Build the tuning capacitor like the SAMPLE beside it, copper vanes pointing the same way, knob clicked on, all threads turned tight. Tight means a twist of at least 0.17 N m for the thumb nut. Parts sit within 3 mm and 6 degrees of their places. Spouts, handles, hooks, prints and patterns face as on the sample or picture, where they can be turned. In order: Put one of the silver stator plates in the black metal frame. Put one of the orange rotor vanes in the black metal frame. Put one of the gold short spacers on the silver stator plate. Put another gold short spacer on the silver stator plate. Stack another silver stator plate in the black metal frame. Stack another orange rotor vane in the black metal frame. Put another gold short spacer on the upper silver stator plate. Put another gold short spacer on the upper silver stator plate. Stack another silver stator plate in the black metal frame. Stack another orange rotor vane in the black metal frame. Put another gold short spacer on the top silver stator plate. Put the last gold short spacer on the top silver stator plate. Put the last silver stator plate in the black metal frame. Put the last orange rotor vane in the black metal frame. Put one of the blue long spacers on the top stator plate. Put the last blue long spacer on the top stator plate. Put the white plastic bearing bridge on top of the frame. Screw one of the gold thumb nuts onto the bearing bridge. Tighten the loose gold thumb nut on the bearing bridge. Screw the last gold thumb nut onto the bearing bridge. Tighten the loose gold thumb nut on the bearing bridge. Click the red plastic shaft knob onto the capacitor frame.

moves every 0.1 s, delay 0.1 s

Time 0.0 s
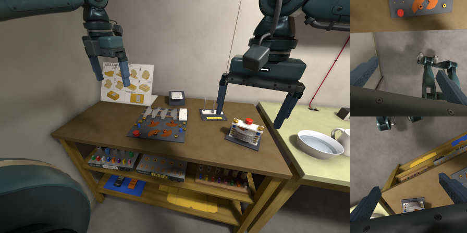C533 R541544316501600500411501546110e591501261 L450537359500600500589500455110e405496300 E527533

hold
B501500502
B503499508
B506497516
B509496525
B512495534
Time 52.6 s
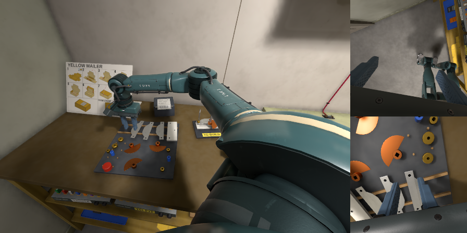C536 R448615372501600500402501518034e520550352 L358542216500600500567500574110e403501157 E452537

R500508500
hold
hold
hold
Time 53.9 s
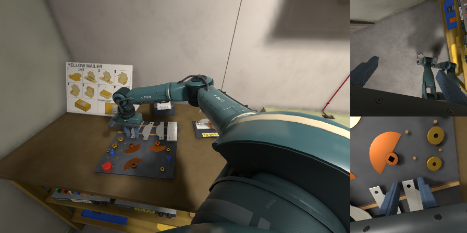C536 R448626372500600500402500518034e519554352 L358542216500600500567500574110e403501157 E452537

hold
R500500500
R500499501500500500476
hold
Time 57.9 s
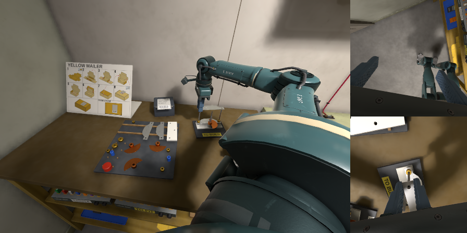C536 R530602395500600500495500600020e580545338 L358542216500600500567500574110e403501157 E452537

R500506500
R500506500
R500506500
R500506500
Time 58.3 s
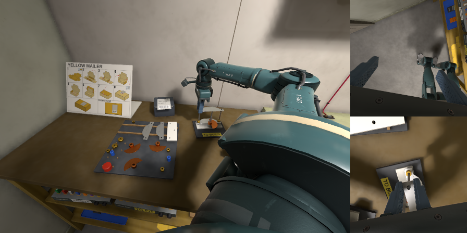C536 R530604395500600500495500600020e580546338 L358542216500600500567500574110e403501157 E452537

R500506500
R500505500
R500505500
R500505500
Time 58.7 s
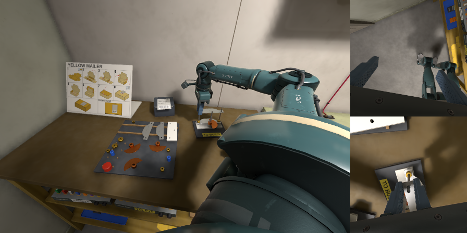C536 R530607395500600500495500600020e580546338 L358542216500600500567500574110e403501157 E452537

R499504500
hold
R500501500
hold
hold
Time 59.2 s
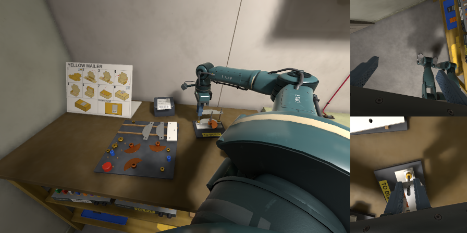C536 R530608395500600500495500600020e580546338 L358542216500600500567500574110e403501157 E452537

R500504500
R500509500
R500514500
R500516500
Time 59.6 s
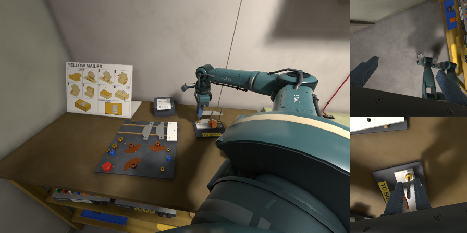C536 R530611395500600500495500600020e580546338 L358542216500600500567500574110e403501157 E452537

R500516500
R500515500
R500513500
R501510500
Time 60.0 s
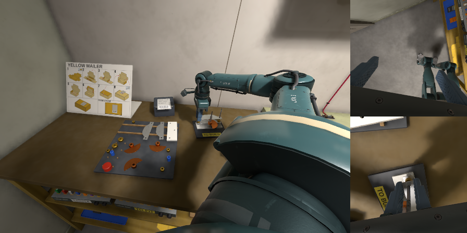C536 R530618395500600500495500600020e579547339 L358542216500600500567500574110e403501157 E452537

R500507501
R500504500
R500502500
hold
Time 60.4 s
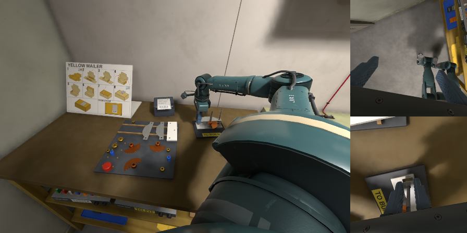C536 R530620395500600500495500600020e578547339 L358542216500600500567500574110e403501157 E452537

hold
R500500500500500500510
R500499500500500500507
R500492500
R500481500
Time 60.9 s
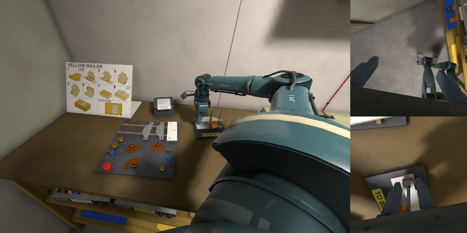C536 R530619395500600500495500600027e579547339 L358542216500600500567500574110e403501157 E452537

R500465500
R498454499
R491452495
R480457491500500500506
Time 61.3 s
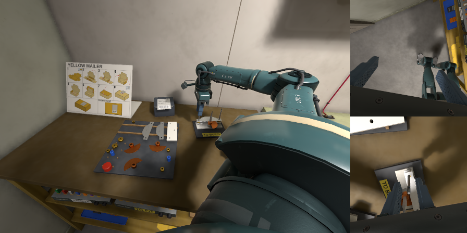C536 R529602395500600501495499600027e580545338 L358542216500600500567500574110e403501157 E452537

R466471484500503501500
R454486479500506502500e485495510
R449497476500509503500e482494511 Le500498499
R448500476500511504500
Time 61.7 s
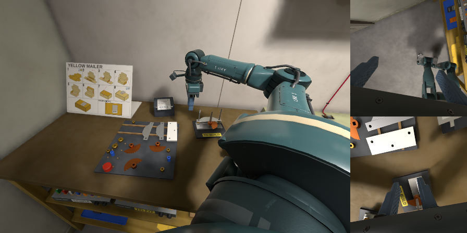C536 R511594387497600501503499600033e574544342 L358542216500600500567500574110e402500157 E452537

R448502476500512504500
R448503476500513504500
R448504476500513505500
R449504476500513505500e472497511
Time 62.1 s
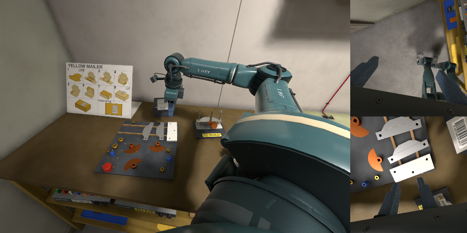C536 R489595377491600503521499598033e564544347 L358543216500600500567500574110e403501157 E452537

R449503476501513505500e468494511
R448504476502514504500
R449508476502514504500
R451514477501513504500
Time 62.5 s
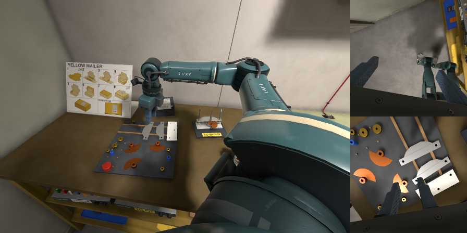C536 R468597367487599507539498592033e550542352 L358542216500600500567500574110e403500157 E452537

R455523479501511504500
R460531482501510504500
R471536487501507503500
R483536493501504501500
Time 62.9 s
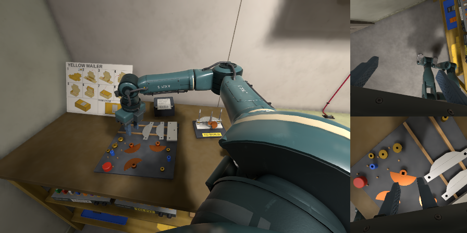C536 R451609359483598511552500586033e536546354 L358542216500600500567500574110e403500157 E452537

R493529497
R498518499
R500508500
hold
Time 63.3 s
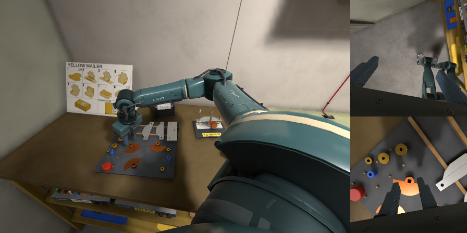C536 R449618358483598512553499585033e533550354 L358542216500600500567500574110e403500157 E452537

hold
hold
R500504501
R500508501
R500511500
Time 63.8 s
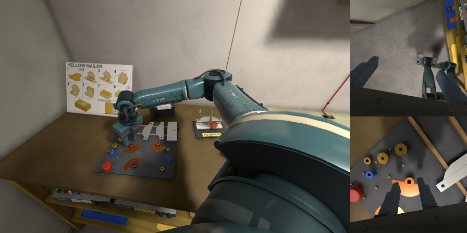C536 R449619358483598512553499585033e533550354 L358542216500600500567500574110e403500157 E452537

R500512500
R500512500
R500511500
R500508500500500501500
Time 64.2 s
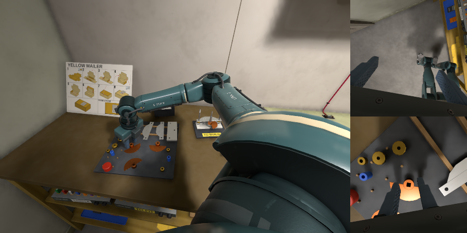C536 R449624358483598512553499585033e532552354 L358542216500600500567500574110e403500157 E452537

R500505500
R500502500
R500501500
R500500500500500500476
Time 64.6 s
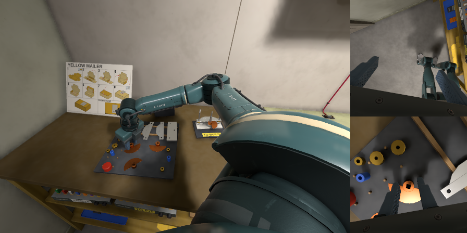C536 R449625358482598512553500585033e532553353 L358542216500600500567500574110e403500157 E452537

R500500500
hold
hold
hold
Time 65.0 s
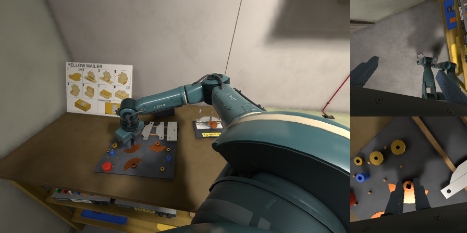C536 R449625358482598512553500585018e532553353 L358542216500600500567500574110e403500157 E452537

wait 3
R500492500e500492501
R503482501e504488501
R515471505500499500500
R529467510500497500500
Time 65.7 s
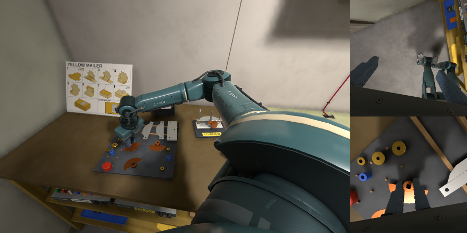C536 R450620359482598512553500585018e535548354 L358541216500600500567500574110e403500157 E452537

R542471515500492500500
R548476516500487500500
R550482517499483500500
R552485517500481499500
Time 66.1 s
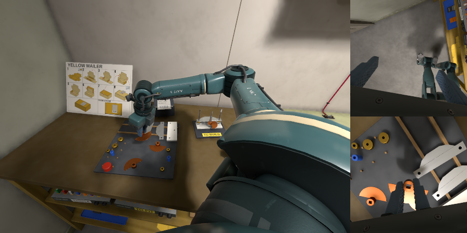C536 R468609365480598509540500591018e556546350 L358542216500600500567500574110e403500157 E452537

R552487518500480499500
R552488518500480500500
R553488518500480500500
R553489518500479500500
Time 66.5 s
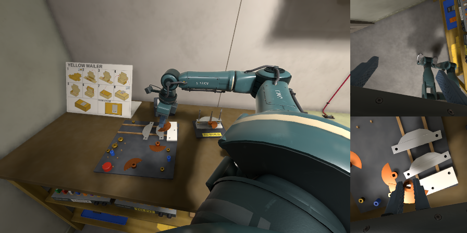C536 R490603372479598503513500599018e574545342 L358542216500600500567500574110e403500157 E452537

R552489518500479500500
R552489518500479499500
R553489518500479499500
R553490518500480500500
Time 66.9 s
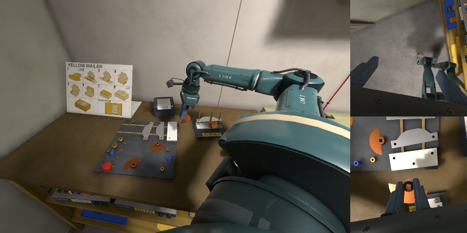C536 R512599380480598496483500599018e584545334 L358542216500600500567500574110e403500157 E452537

R554492518500482500500
R552493518500485500500
R547497516500489499500
R540500514501494499500e506504494 Le500500500
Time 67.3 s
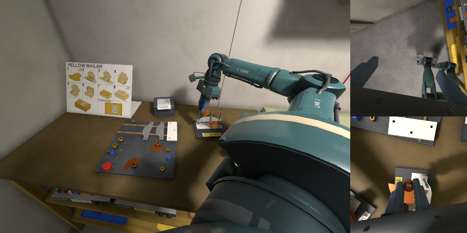C536 R535595387481598491460500592018e589545330 L358542216500600500567500574110e403500157 E452537

R526505509
R514507505
R506505502
hold
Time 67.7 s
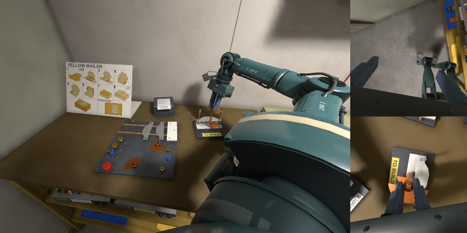C536 R545597390482598491457500590018e590546328 L358542216500600500567500574110e403500157 E452537

R500500500
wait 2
R499503500
R499507500
R499511500500499501500
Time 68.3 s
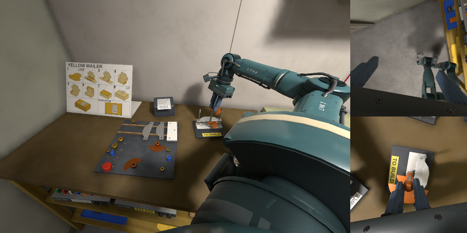C536 R545598390482598491457500590018e591546328 L358542216500600500567500574110e403500157 E452537

R499514500
R500519500
R500523500
R500523500
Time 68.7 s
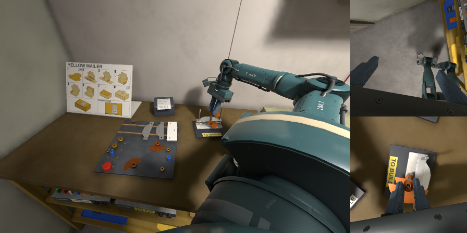C536 R545605390481598491456500590018e590546329 L358542216500600500567500574110e403500157 E452537

R500521500
R501517500
R501514500
R500510500
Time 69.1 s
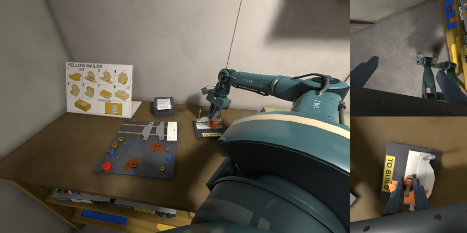C536 R545614390481598491456500590018e590546329 L358542216500600500567500574110e403500157 E452537

R500506500
R500502500
hold
hold
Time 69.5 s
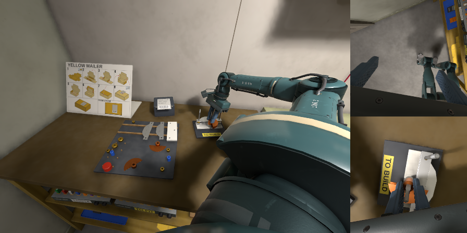C536 R545616390481598491456500590018e590546329 L358542216500600500567500574110e403500157 E452537

R500501500500500500510
R500499500500500500508
R500493500
R500483500
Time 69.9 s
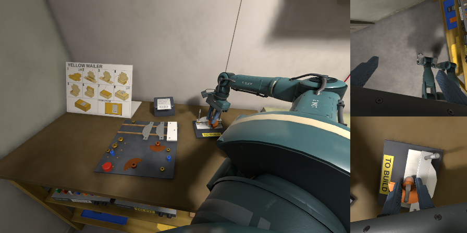C536 R545616390481598491456500590026e590546329 L358542216500600500567500574110e403500157 E452537

R500469500
R498458499
R488459492
R476469483500500500503
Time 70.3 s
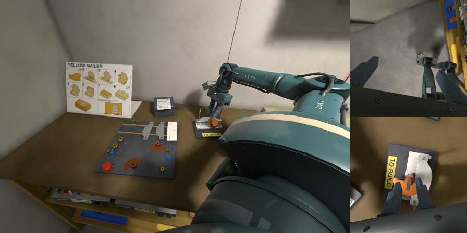C536 R544602390481598491457499590026e591546328 L358542216500600500567500574110e403500157 E452537

R466484475
R460496470499501500500e499502501
R458504468499502500500e497502503
R457506468500502500500e495501506
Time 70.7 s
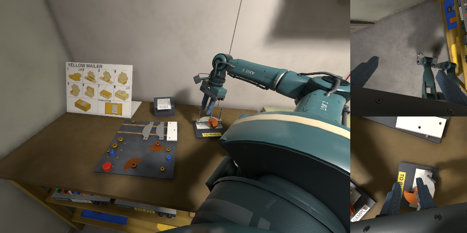C536 R529596379481598491458500591029e591546328 L358542216500600500567500574110e403501157 E452537

R458508468500502500500
R458510468499502500500
R458513469499503500500
R459516470
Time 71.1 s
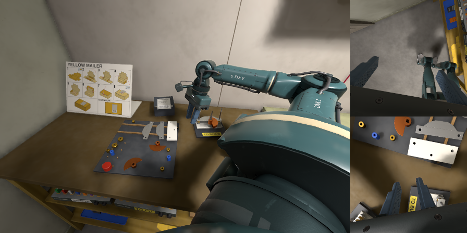C536 R511599366481598492460500592029e586545333 L358541216500600500567500574110e403500157 E452537

R461520471500502500500
R464524473500502500500e478500517
R472527479e480500515
R481528485e484502512
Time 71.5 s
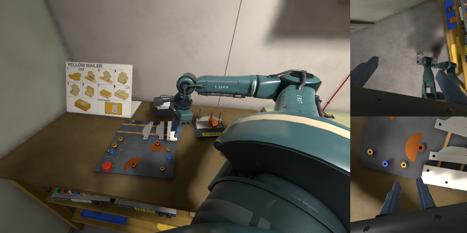C536 R495608354481598492463500593029e577546340 L358541216500600500567500574110e403499157 E452537

R490522492e490503507
R496514497e495502504
R499507500
hold
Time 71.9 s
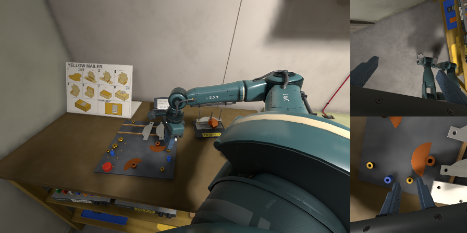C536 R491617351481598492463500593029e575547342 L358543216500600500567500574110e403501157 E452537

hold
hold
R501504500
R500508500
R500511500
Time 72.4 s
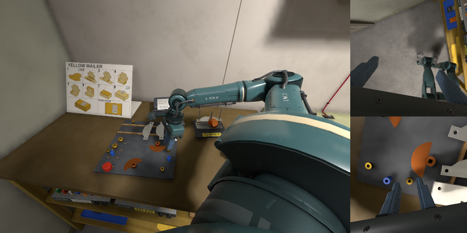C536 R491618351481598492463500593029e574547342 L358542216500600500567500574110e403500157 E452537

R500511500500501500500
R500512500
R500511500
R500508500
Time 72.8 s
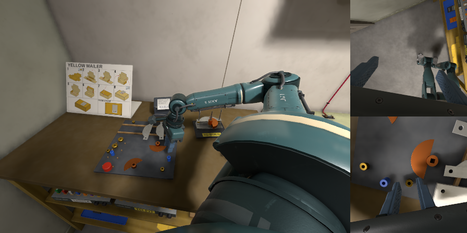C536 R491623351481598492464500593029e573548342 L358542216500600500567500574110e403500157 E452537

R500505500
R500503500
hold
hold
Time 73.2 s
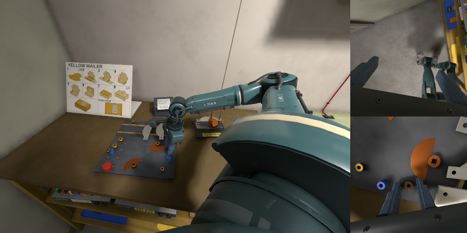C536 R491625351481598492464500593029e573548343 L358542216500600500567500574110e403501157 E452537

R500499500500500500478
hold
hold
hold
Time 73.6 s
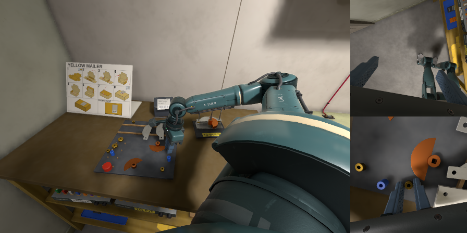C536 R491625351481598492464500593015e573548343 L358542216500600500567500574110e403501157 E452537

hold
hold
R500492500
R502483502
R508472509
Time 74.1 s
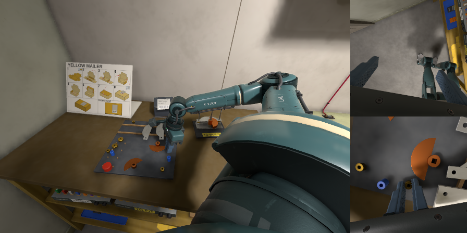C536 R491623351481598492464500593014e574548342 L358542216500600500567500574110e403500157 E452537

R516466518
R524466528500501500500
R529471533
R532476537500501500500
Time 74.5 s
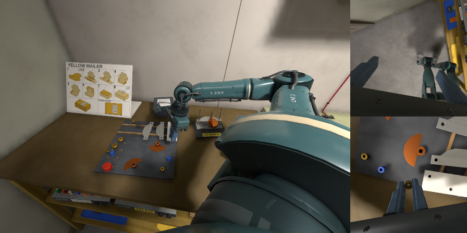C536 R499610360481598493465500594014e581546337 L358542216500600500567500574110e403501157 E452537

R533479538500502500500
R534481539
R535483539500502499500
R535485540
